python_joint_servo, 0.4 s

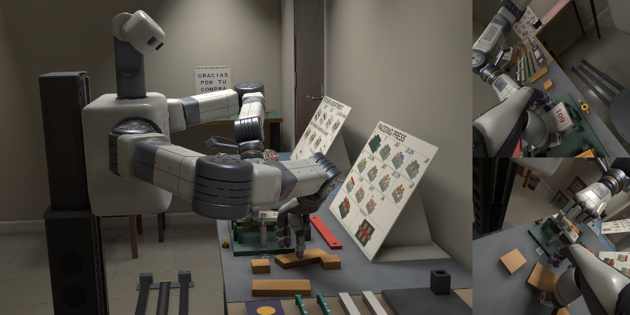R joints 87 62 -96 113 120 -65 -67, 415 -187 841, 0 0 -100, -31 95 0, 57, tips 15 11 125, 24 83 125, 6 84 125, -10 40 67, -22 39 60. L joints 97 29 -100 129 81 -45 14, 332 -47 882, 2 0 -100, -1 100 0, 45, tips 15 -15 124, 23 -74 125, 6 -75 125, -10 -43 56, -22 -42 51. Torso joints 590. Base. Camera 213 -1449 1328, 6 98 -21, 100 -7 -3
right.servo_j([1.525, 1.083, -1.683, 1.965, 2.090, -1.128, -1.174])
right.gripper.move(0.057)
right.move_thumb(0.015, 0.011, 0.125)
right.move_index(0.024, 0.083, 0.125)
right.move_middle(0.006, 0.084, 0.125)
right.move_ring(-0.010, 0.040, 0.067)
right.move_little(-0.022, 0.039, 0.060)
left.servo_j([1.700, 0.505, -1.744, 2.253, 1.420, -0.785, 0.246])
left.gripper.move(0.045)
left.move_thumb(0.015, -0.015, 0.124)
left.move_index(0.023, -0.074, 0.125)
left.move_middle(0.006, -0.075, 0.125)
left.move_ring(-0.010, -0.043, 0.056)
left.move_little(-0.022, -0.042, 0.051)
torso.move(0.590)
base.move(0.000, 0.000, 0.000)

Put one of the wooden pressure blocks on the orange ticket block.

right.servo_j([1.500, 1.078, -1.691, 1.957, 2.075, -1.109, -1.188])
right.gripper.move(0.058)
right.move_ring(-0.011, 0.040, 0.066)
right.move_little(-0.021, 0.039, 0.060)
left.servo_j([1.685, 0.502, -1.748, 2.239, 1.439, -0.779, 0.230])
left.gripper.move(0.030)
left.move_thumb(0.016, -0.031, 0.122)
left.move_index(0.023, -0.066, 0.123)
left.move_middle(0.006, -0.067, 0.123)
left.move_ring(-0.010, -0.043, 0.055)
left.move_little(-0.021, -0.042, 0.051)
